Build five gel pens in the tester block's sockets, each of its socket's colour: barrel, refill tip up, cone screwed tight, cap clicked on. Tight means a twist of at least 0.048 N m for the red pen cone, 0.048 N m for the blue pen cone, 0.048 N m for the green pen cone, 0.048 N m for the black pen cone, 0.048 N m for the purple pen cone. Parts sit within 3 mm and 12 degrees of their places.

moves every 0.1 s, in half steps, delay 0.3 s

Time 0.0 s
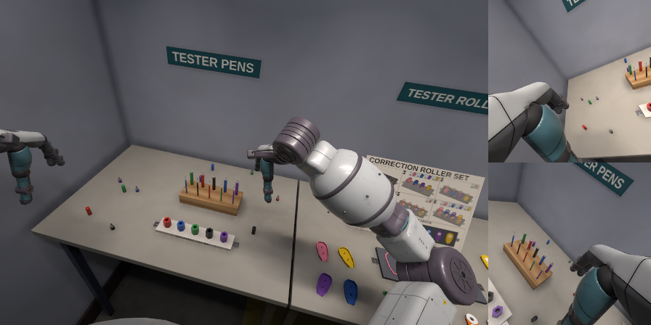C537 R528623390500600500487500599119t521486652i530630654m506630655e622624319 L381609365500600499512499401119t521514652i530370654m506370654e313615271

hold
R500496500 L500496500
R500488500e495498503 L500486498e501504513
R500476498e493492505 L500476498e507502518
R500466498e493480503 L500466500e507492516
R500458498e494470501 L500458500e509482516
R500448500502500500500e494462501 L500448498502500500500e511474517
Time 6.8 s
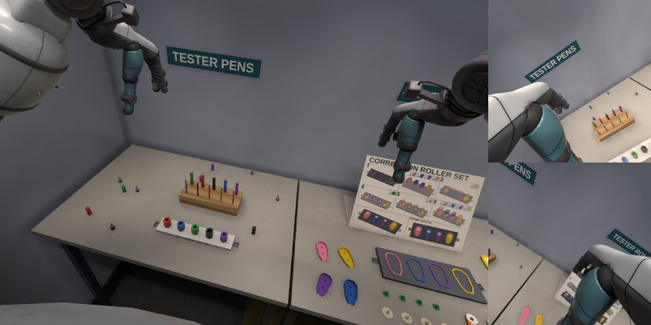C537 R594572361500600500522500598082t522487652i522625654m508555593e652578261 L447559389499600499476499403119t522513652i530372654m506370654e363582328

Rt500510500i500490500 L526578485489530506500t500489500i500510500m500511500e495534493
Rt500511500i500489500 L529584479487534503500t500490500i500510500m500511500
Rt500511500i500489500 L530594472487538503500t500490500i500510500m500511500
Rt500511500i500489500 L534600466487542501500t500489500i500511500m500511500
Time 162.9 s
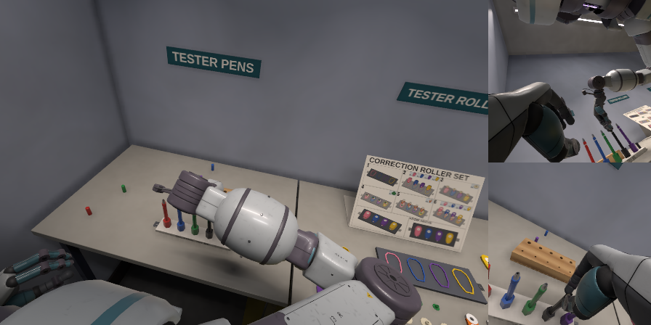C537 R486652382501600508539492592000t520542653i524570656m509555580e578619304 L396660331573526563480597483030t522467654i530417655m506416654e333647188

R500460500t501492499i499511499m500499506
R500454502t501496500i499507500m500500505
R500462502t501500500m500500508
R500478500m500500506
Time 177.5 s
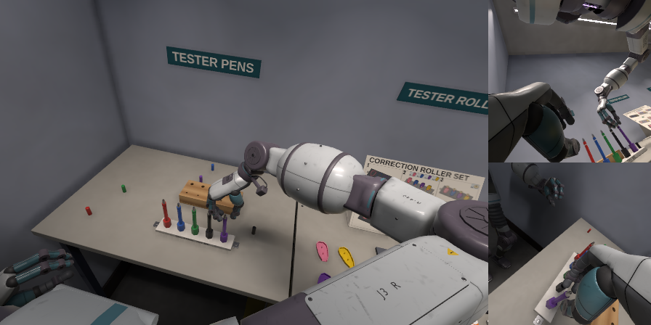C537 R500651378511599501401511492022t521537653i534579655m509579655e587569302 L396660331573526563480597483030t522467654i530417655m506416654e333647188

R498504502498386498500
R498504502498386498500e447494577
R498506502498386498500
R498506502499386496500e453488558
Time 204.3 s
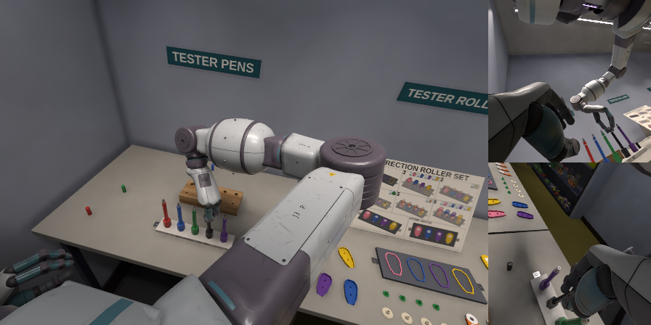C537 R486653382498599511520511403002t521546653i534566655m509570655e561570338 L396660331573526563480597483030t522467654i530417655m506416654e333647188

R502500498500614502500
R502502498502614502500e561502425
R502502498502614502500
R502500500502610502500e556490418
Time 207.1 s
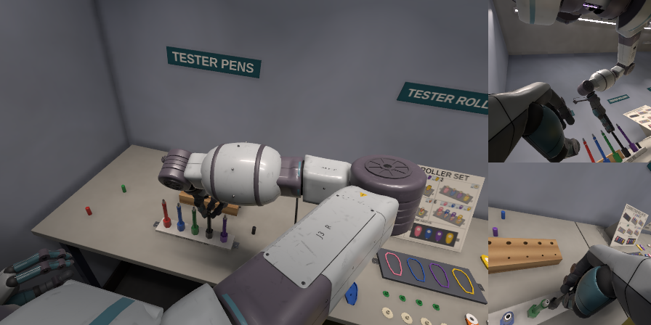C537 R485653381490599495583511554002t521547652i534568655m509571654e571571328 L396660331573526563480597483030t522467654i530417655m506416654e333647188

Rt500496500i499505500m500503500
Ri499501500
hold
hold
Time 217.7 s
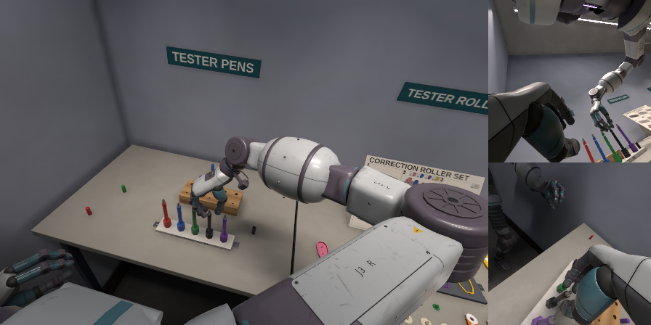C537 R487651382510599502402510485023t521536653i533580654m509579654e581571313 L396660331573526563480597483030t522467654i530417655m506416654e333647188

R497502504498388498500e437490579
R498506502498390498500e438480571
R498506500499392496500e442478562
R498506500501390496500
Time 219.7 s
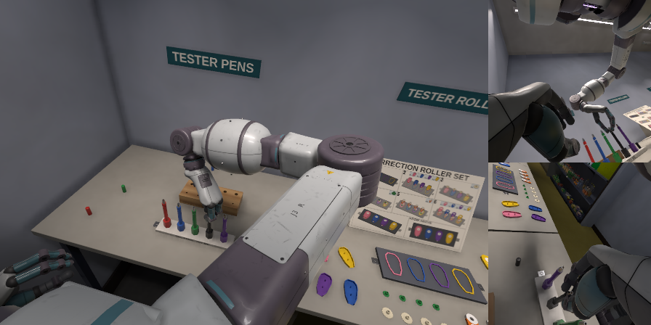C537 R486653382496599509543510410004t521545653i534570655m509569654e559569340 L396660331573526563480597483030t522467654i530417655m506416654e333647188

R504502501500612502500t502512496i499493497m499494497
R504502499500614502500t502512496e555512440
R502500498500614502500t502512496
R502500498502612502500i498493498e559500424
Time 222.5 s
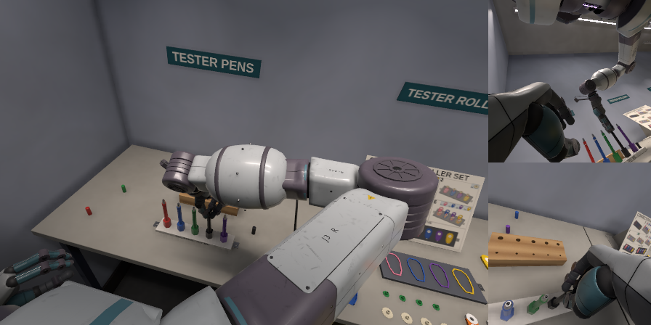C537 R485653381490599494581511558000t521548652i533571654m508565653e571570327 L396660331573526563480597483030t522467654i530417655m506416654e333647188

Rt500499500i499501500m500502500
Ri500501500
Rt500497500i500503500m500504500
Rt500492500i500507499m500512500
Rt501492501i500508500m501514501
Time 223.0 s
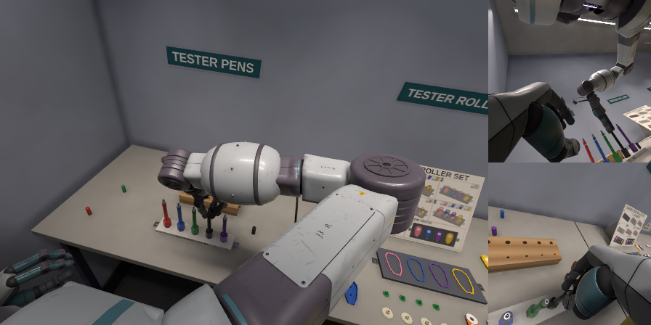C537 R485653381491599494583511555003t521546652i533573655m508567653e570570328 L396659331573526563480597483030t522467654i530417655m506416654e333647188

Ri500505500m501512501
Ri500500501m501503501
R500500500500502500500t500498500
R500500500500500500500t500499500m500498500
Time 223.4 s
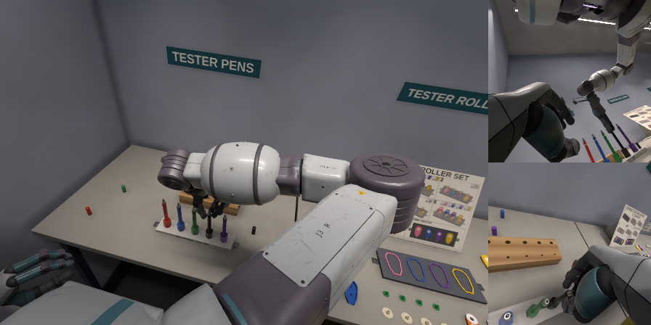C537 R485653381491599494583511555020t521539652i534580654m509579654e570570328 L396660331573526563480597483030t522467654i530417655m506416654e333647188

R500500500500480500500
R500498500500454500500m500499500e525486466
R500494498500426502500
R503492496500404502500e556484418
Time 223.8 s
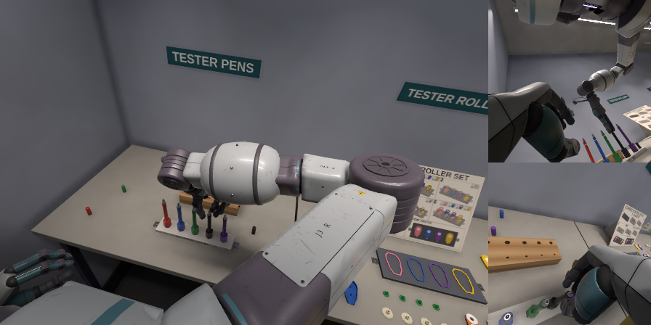C537 R485653381491599494582511556022t521537653i533579655m509580654e571570327 L396660331573526563480597483030t522467654i530417655m506416654e333647188

R505496497500398500500e557488414
R502492498502402502500
R502494500501408504500e538494426
R502494502501416504500
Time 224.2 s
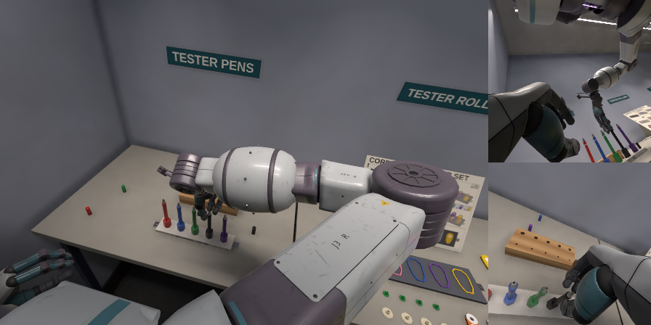C537 R486653381497599489537511592022t521537653i533579655m509579654e581567313 L396660331573526563480597483030t522467654i530417655m506416654e333647188

R502496500502422502500
R502498500500428502500e512478474
R502496500500432502500e500468490
R500496502500436502500
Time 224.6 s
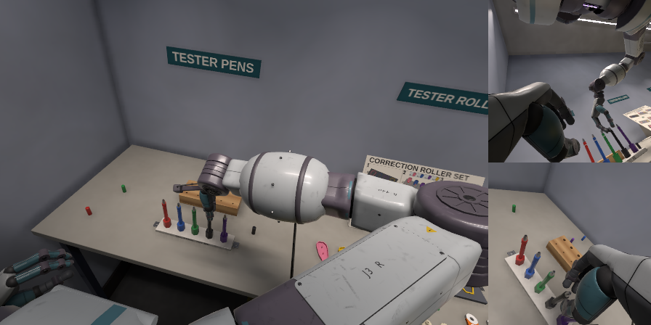C537 R486652381504599489471511595022t521537653i533579655m509579654e587565301 L396660331573526563480597483030t522467654i530417655m506416654e333647188

R500496502500438502500
R500500500498436502500e493498515
R502500500498436502500e492498519
R502500502498436502500
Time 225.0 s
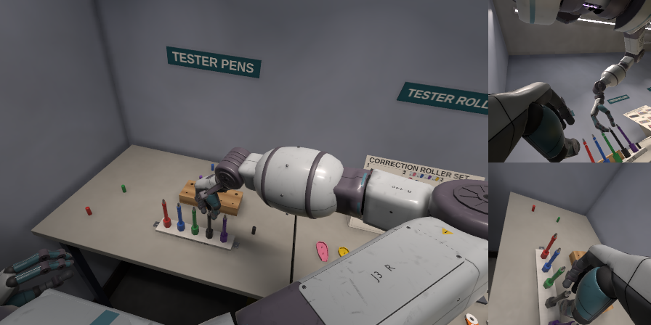C537 R487651381508599493429511569022t521537653i533579655m509579654e587561300 L396660331573526563480597483030t522467654i530417655m506416654e333647188

R500498502498432502500
R498500502498424502500e481526543
R498502502498416500500
R498502502498406500500e461520568
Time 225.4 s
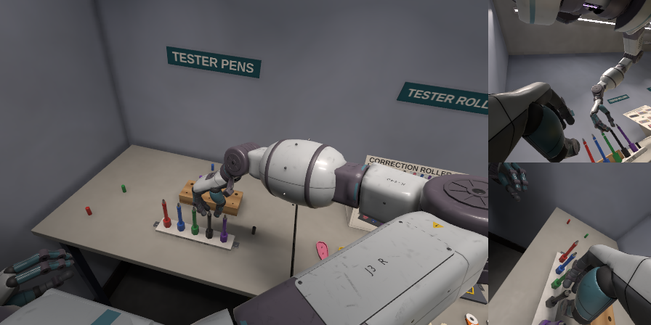C537 R487651381510599497405511528022t521537653i533579655m509579654e585564305 L396660331573526563480597483030t522467654i530417655m506416654e333647188

R498504502498394500500
R498502502498388500500e447510579
R498506500498386500500e441502580
R496504501498386498500
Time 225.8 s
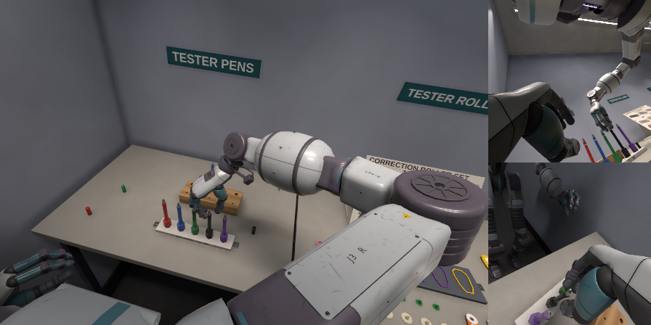C537 R487651382509599505408510463022t521537653i533579655m509579654e578569318 L396659331573526563480597483030t522467654i530417655m506416654e333647188

R496506501499388496500e439494569
R496506499499388496500
R498504500499388496500t500499500i500498499e451486547
R498506500498404498500t500503500i500494499m500497500
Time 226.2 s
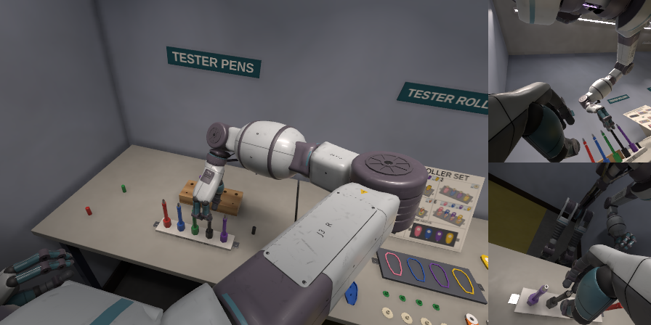C537 R486652382502599511468511406022t521537653i533579655m509579654e566569333 L396660331573526563480597483030t522467654i530417655m506416654e333647188

R498504500500426498500i500494500m500496501e475486521
R500504500500456498500t500504500m500496500
R500498500t500503500i500496500m500495500
R500500500500496498500t500503501i500495500m500494500
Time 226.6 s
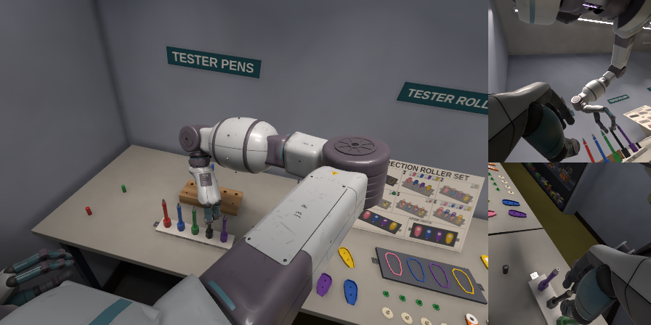C537 R486653382494599509541511409018t521538653i534575654m509578654e559567340 L396660331573526563480597483030t522467654i530417655m506416654e333647188

Rt500503500i500495500
Rt500504500i500495500m500495500
Rt500505500i500495500m500500499
R498500500500502500500t500501499i500498499m500498499
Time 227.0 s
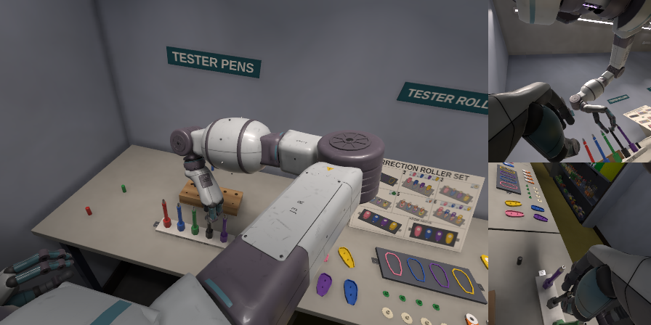C537 R486653382494599509553511416009t522542653i534570655m509572655e558566340 L396660331573526563480597483030t522467654i530417655m506416654e333647188

R500502500500518500500t500507498i499496498m499496498
R500502500500540500500t501511496i498495497m499493497
R502500500500570500500e517510485
R502500500500596500500t502511496i499495498m500493497e530510474
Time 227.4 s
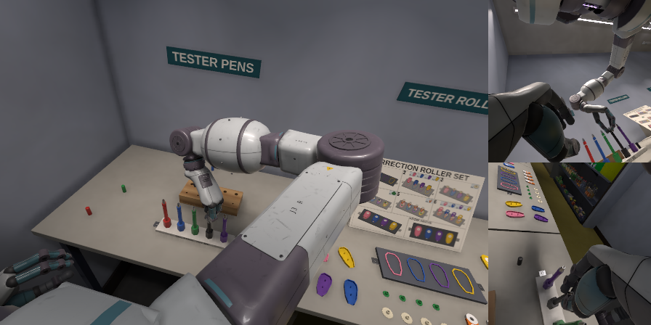C537 R486653382494599509551511415005t522544653i534567655m509570655e558567340 L396660331573526563480597483030t522467654i530417655m506416654e333647188

R504500501500608500500t502512496i499494498m500492497e541512461
R504500501500612502500t502514496i499493498e552512447
R504500501502614502500m499491496e559508435
R504502501502614502500e557504430
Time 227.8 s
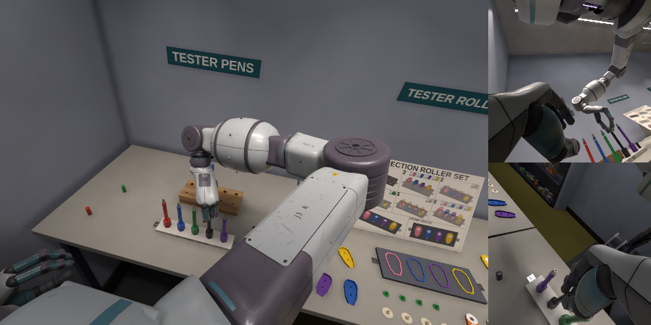C537 R486654382501599510496510401002t522545652i534566654m509570654e564569335 L396660331573526563480597483030t522467654i530417655m506416654e333647188

R504502501502614502500t501514495
R504502499502612502500e558494418
R502502498502604502500
R502502498502592502500e536480436
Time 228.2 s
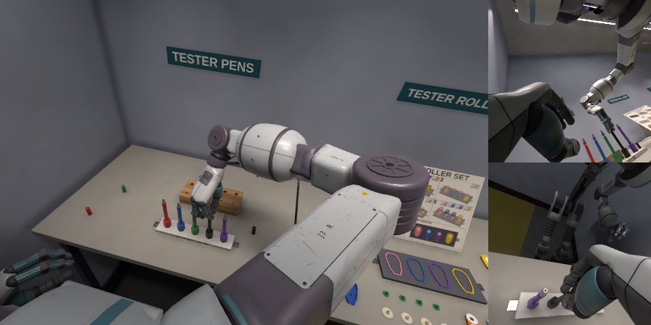C537 R486653382509599506422511438001t522546653i534566654m509570655e576570321 L396659331573526563480597483030t522467654i530417655m506416654e333647188

R502500498502584500500
R502500500502574500500
R500500498502566500500e518474463
R502500498502564500500
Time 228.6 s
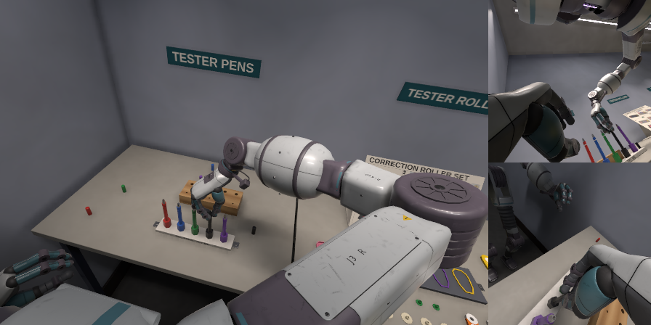C537 R487653382511599498401511508001t522546652i534566654m509570655e583565308 L396659331573526563480597483030t522467654i530417655m506416654e333647188

R500500498502562500500
R500500498502562500500e508498481
R500500500502562498500
R500500500502564498500
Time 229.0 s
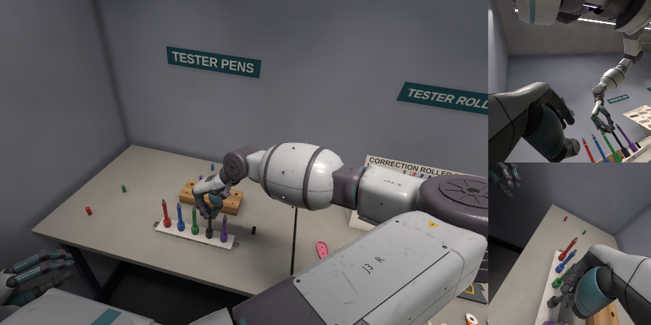C537 R487654381509599493417511555001t522547652i534566654m509570655e586561302 L396660331573526563480597483030t522467654i530417655m506416654e333647188

R500500500502566498500
R500500500502570498500e495510515
R500500500500572498500
R498500500500578498500e478508545
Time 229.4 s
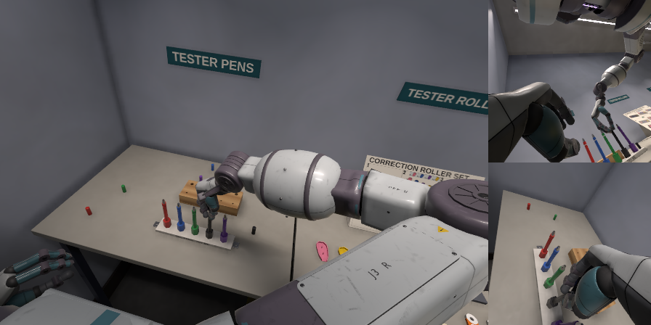C537 R486654381505599490452511587001t522547652i534566654m509570655e586563301 L396660331573526563480597483030t522467654i530417655m506416654e333647188

R498500500500588498500
R498500500500596498500e458506575
R498500502500602498500
R498500500501600496500m499489495e441506586
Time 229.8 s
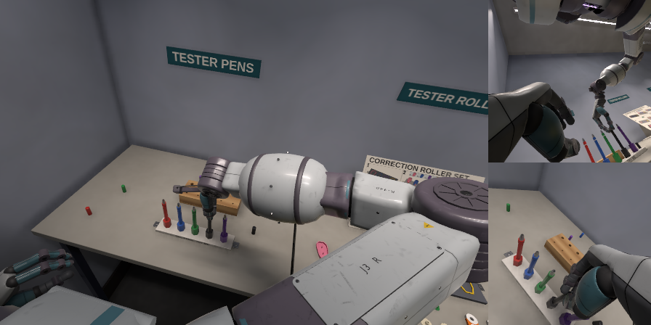C537 R486654381498599489507512599000t520547652i534565654m509570655e583565310 L396660331573526563480597483030t522467654i530417655m506416654e333647188

R498500500499582496500
R498500500499556496500t505512496m499487494
R500500498498528498500
hold
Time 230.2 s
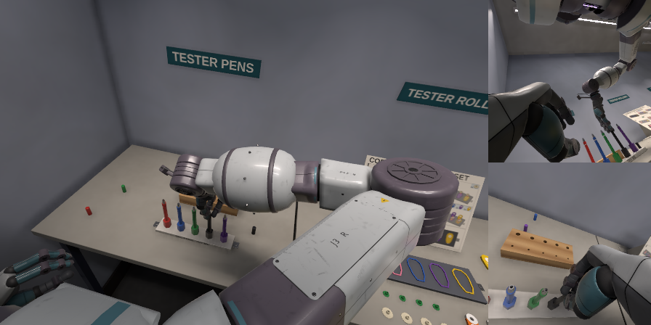C537 R486653381491599493572511569000t518548652i533562653m509571655e572567325 L396659331573526563480597483030t522467654i530417655m506416654e333647188

Rt507512497i499498499
hold
R500500500500494500500t505508498i499499500m499491496
R500500498500474500500t501502499i500499500m500498499e511490484
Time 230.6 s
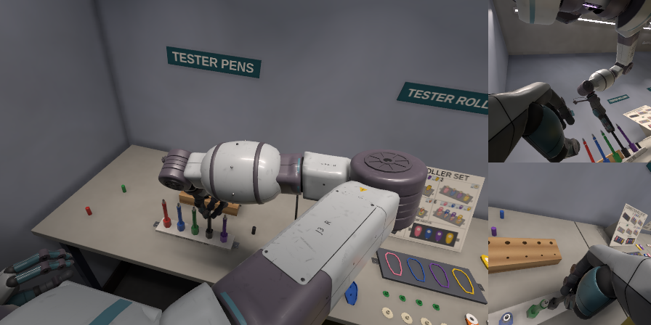C537 R486654381491599494583511554000t518548652i533562653m509571655e570568328 L396660331573526563480597483030t522467654i530417655m506416654e333647188

R500500498500454500500t500499500i500500499m500501500
R500500498500446500500i500500499
R502500498500452500500t500499500i500501500m500501500e529492461
R502500500500472500500i500501501m500501500
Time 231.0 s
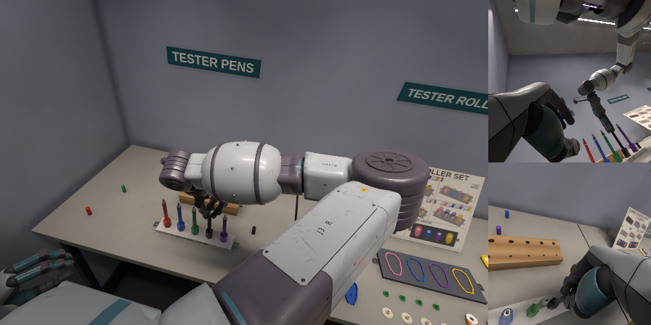C537 R485654381492599493575511565000t518547652i534562654m509571655e572567325 L396660331573526563480597483030t522467654i530417655m506416654e333647188

Rt500496499i500504500m500504499
Rt502491500i502514501m500508499
Rt503491501i500517501m500508499
Rm500504500
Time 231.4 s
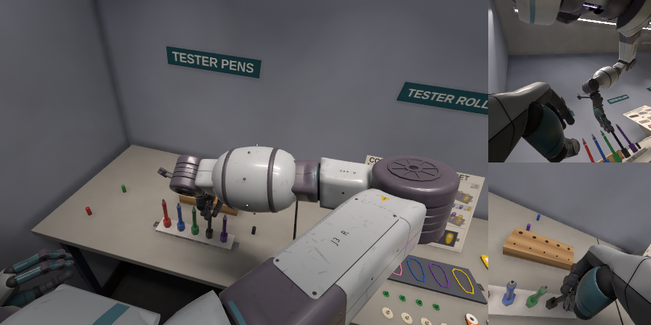C537 R486654381495599491554510583003t517546652i534564654m509573656e576566320 L396659331573526563480597483030t522467654i530417655m506416654e333647188

Rt502498501i499504500m500499500
Rm500498500
R498500500500492500500
R500500500500472500500i500499500
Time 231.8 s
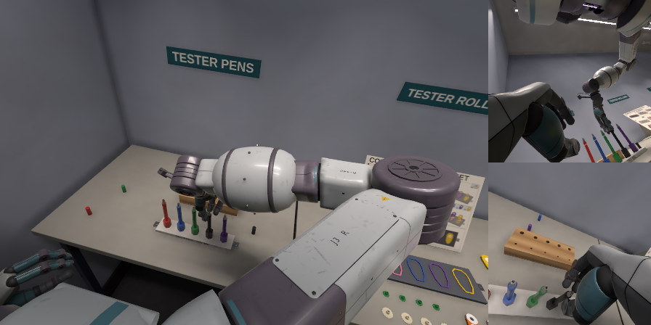C537 R486654381495599491554511583024t520537653i534580654m509581654e576566320 L396660331573526563480597483030t522467654i530417655m506416654e333647188

R502500500500454500500
R502500498500446502500e528494453
R502500498500452502500
R502498500502472502500
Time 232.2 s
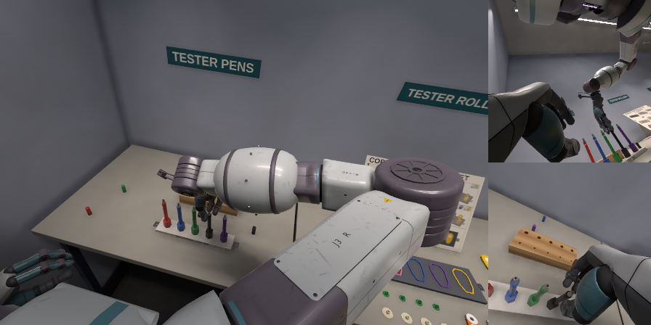C537 R486654381496599490542511590022t521537653i534579654m509579654e579566316 L396660331573526563480597483030t522467654i530417655m506416654e333647188

hold
hold
hold
R498480500500498500500t500499500i500502500m500502500
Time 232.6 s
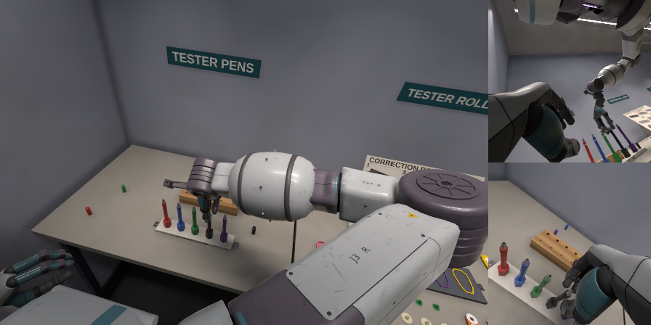C537 R486654381498599490515510598022t521537653i534579654m509579654e582565310 L396660331573526563480597483030t522467654i530417655m506416654e333647188

R498462502500490500500
R493462503498460500500i500501500m500501500e512474474
R489474502498430500500e518478463
R489482502500422500500e518484465
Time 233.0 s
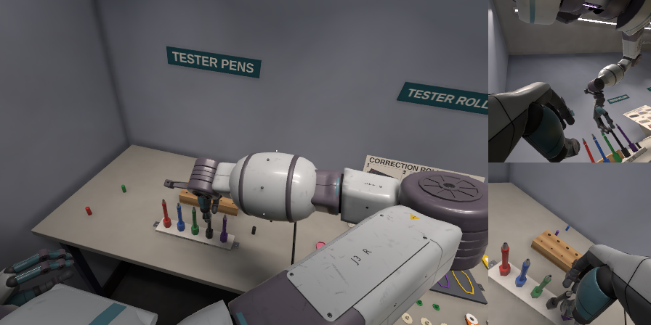C537 R486651381498599490514510599024t521536653i534580654m509580654e583563308 L396660331573526563480597483030t522467654i530417655m506416654e333647188

R491488502500426502500e506480479
R493488505500428502500e503472486
R491490504500430502500e496480499
R491494502500434502500e494496507
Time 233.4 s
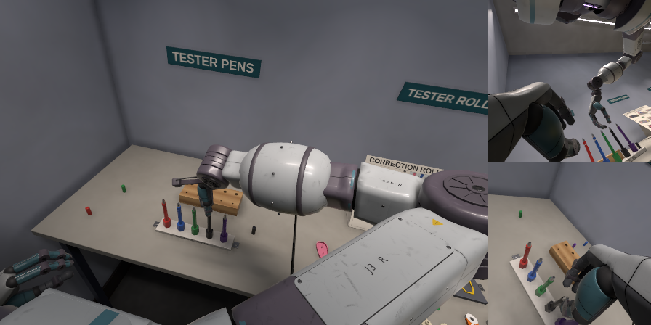C537 R484646381504599490466511593025t521536653i534581654m509581654e585559303 L396660331573526563480597483030t522467654i530417655m506416654e333647188

R491496502500436502500e495514513
R491494502500432502500e498548518
R492498500498428502500e497564526
R493496503498426502500e486542536
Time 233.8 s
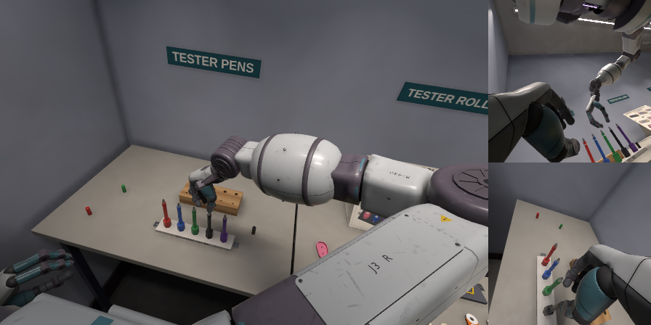C537 R482643382508599493424511565025t521536653i534581654m509581654e585557303 L396659331573526563480597483030t522467654i530417655m506416654e333647189

R491496502498420500500
R489496502498414500500
R489496502498408500500e459518567
R491494502498404500500e452508572
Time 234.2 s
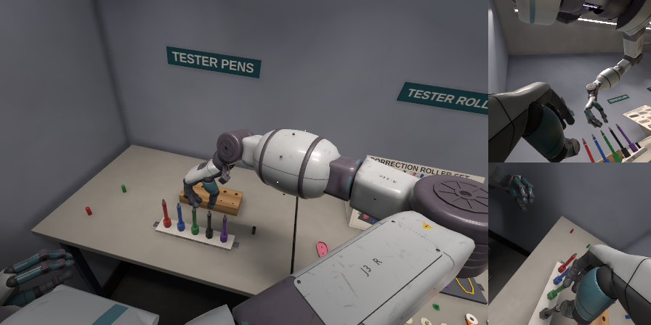C537 R481642383510599499402510516025t521536653i534581654m509581654e582567310 L396659331573526563480597483030t522467654i530417655m506416654e333647188

R489494502498402500500e443506578
R490496500498402498500e439504577
R489494502498402498500e438498573
R489494504499402496500e435482568
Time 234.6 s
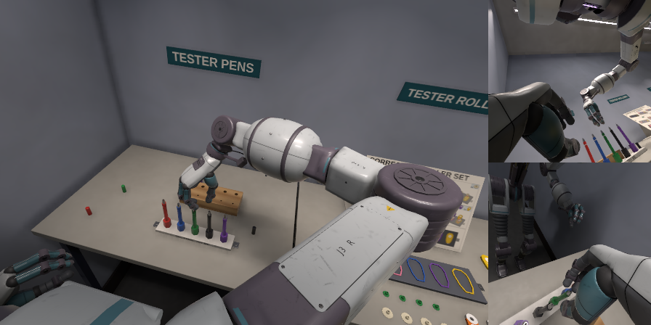C537 R479641383508600506415510448025t521536653i534581654m509581654e573570325 L396660331573526563480597483030t522467654i530417655m506416654e333647188

R487498503499402496500e436476562
R485498505501404496500e440480555
R485508505501404496500e445492548
R487512505501404496500e449482540
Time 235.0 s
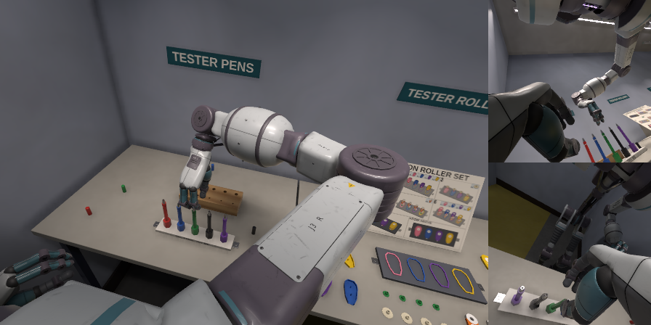C537 R477640384501599510472510404025t521536653i534581654m509581654e560567338 L396659331573526563480597483030t522467654i530417655m506416654e333647188

R491530504501426496500e459486530
R493546503501456496500e476504519
R498552502500480498500e487520512
R502546500e494524507
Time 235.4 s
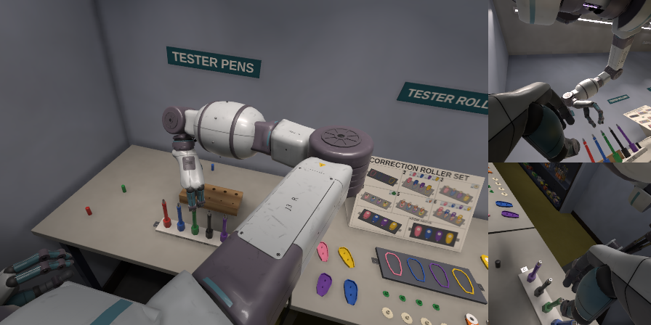C537 R473642385494599509541511409025t521536653i534581654m509581654e551565346 L396660331573526563480597483030t522467654i530417655m506416654e333647188

R502528500e497512504
Re498506502
hold
hold
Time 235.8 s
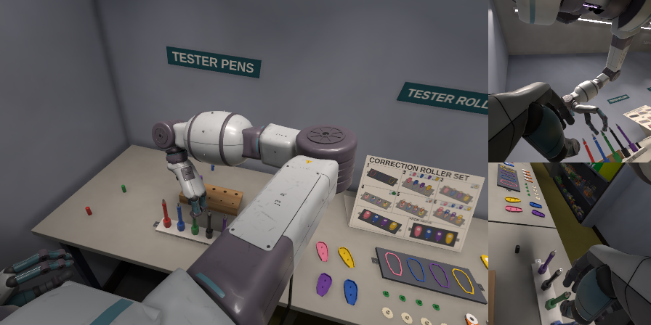C537 R473652385494599508553510416025t521536653i534581654m509581654e549569348 L396660331573526563480597483030t522467654i530417655m506416654e333647188

hold
hold
R500504502t500502500i500499500m500498500
R500506502t500505500i500496500m500495500
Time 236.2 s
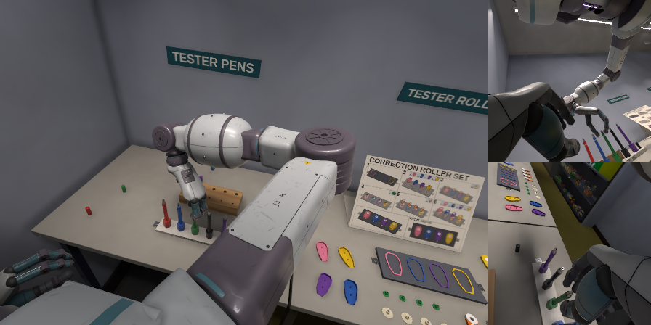C537 R473653385494599509553510416025t521536653i534581654m509581654e549569348 L396660331573526563480597483030t522467654i530417655m506416654e333647188

R500504502
Rt500504500i500496500m500495500
Rt500504500i500496500m500495500
Rt500504500i500496500m500495500
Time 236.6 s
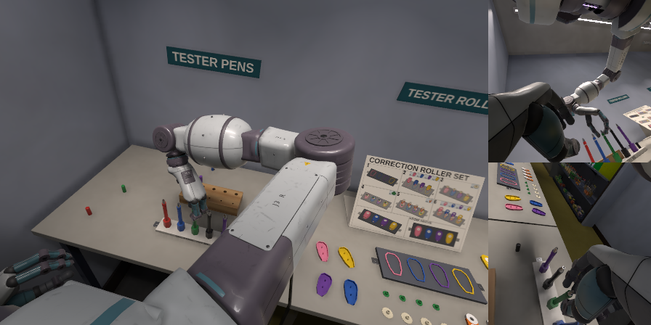C537 R473653385494599509553510416017t521539653i534578654m509577654e549570348 L396660331573526563480597483030t522467654i530417655m506416654e333647188

Rt500504500i500496500m500495500
Rt500504500i500496500m500495500
R500500500500504500500t500499500i500496500m500500499
R500500500500524500500i500495500m500501499
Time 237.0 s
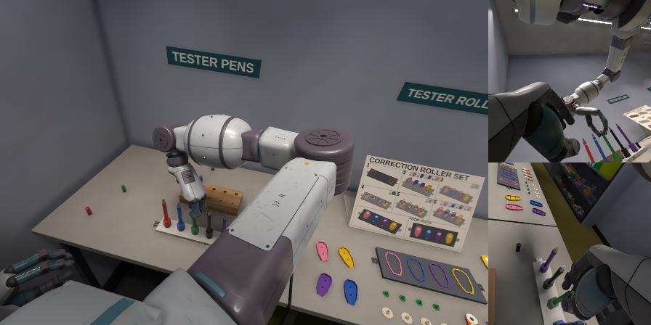C537 R473653386494599509553511416008t521543653i534573654m509571655e548570348 L396660331573526563480597483030t522467654i530417655m506416654e333647188

R500502500500548500500i500495500e512508492
R502502500500578500500t500502500i499500500m500499500
R502500500500602500500t501508498i499499499m500496499e539514469
R504500501500610502500t502514496i499496498m499493498e552510458
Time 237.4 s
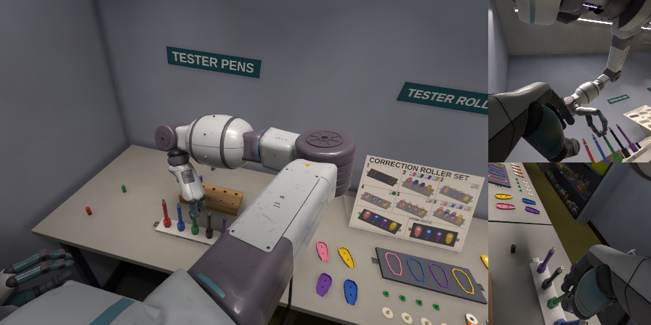C537 R473654385496599510536510407007t521542653i534568655m509572654e550571347 L396660331573526563480597483030t522467654i530417655m506416654e333647188

R504500501500612502500t502517494i499493497m499492496
R502502498500614502500t501515495m499492496e566508438
R502500498502614502500m500492496
R502500498502610502500e566490426
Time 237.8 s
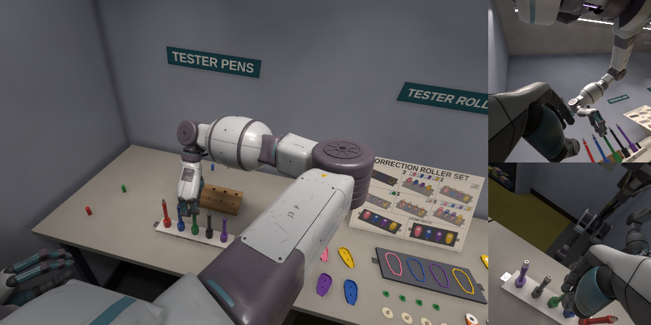C537 R473654386505599509459511409002t522546652i534567654m509570654e560574339 L396660331573526563480597483030t522467654i530417655m506416654e333647188

R502500498502608502500
R502498500502598502500e548476436
R500498500502586502500
R500500500504580503500e528468455
